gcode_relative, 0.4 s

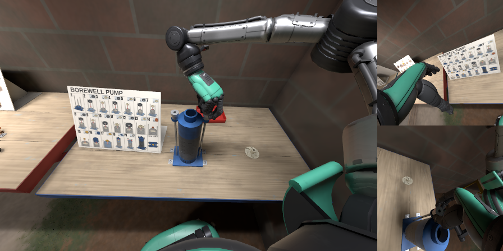R 412 -210 1033, -1 1 -100, -82 -57 0, 19, tips 16 30 124, 24 63 125, 6 65 125, -10 43 56, -22 42 51. L 426 247 1210, 0 0 -100, -100 0 0, 96, tips 15 12 123, 21 -106 124, 4 -106 125, -13 -107 122, -28 -104 102. Base. Head -20 40. Camera 129 -29 1307, 64 -26 -72, -34 -94 4

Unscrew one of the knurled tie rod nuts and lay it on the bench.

T1 G91 G1 X-0.6 Y-0.8 Z0.3 A-0.4 B-0.2 C-0.2 S3.6
T1 M100 (thumb) -1.1 -8.9 4.1
T1 M100 (index) -0.1 3.2 1.4
T1 M100 (middle) 0.2 4.5 1.4
